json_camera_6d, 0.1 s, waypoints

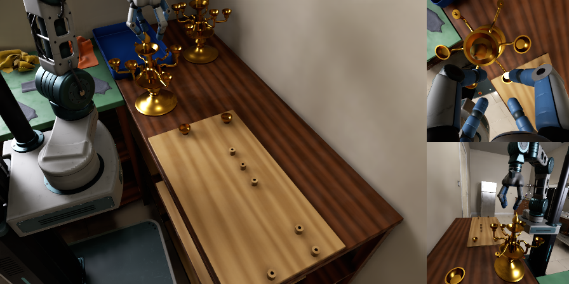R -197 -356 1048, 2 70 72, 68 51 -52, 58, tips 0 -38 157, 38 0 157, 0 38 157, -38 0 157. Base. Camera 853, -1 -69 -72
{"arm": {"position": [-0.197, -0.356, 1.048], "rotation": [0.729, -0.501, 0.467, 0.684, 0.511, -0.520], "gripper": 0.058, "thumb": [0.000, -0.038, 0.157], "index": [0.038, 0.000, 0.157], "middle": [0.000, 0.038, 0.157], "ring": [-0.038, 0.000, 0.157]}, "base": [0.000, 0.000, 0.000]}

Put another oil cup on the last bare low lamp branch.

{"arm": {"position": [-0.079, -0.320, 1.034], "rotation": [0.838, -0.404, 0.366, 0.545, 0.592, -0.594], "gripper": 0.058, "thumb": [0.000, -0.038, 0.157], "index": [0.039, 0.000, 0.157], "middle": [0.000, 0.039, 0.157], "ring": [-0.038, 0.000, 0.157]}, "base": [0.000, 0.000, 0.001]}
